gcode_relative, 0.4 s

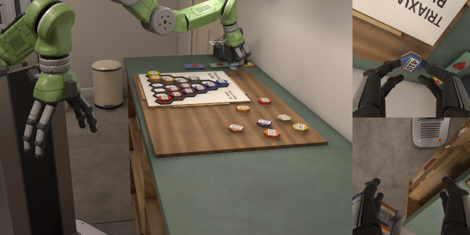R 392 -237 148, 0 0 -100, 0 100 0, 126, tips 18 -74 147, 18 74 147, -18 74 147, -18 -74 147. L 283 768 65, 12 32 -94, -94 34 0, 38, tips 18 26 146, 18 -28 146, -18 -24 146, -18 24 146. Base. Camera 1070 -756 554, -54 74 -40, 81 59 2

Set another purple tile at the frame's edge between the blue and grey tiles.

T2 G91 G1 X-1.4 Y-76.6 Z10.3 A0.3 B0.1 C-32.2 S23.8
T2 M100 (index) 0.0 0.9 -0.1
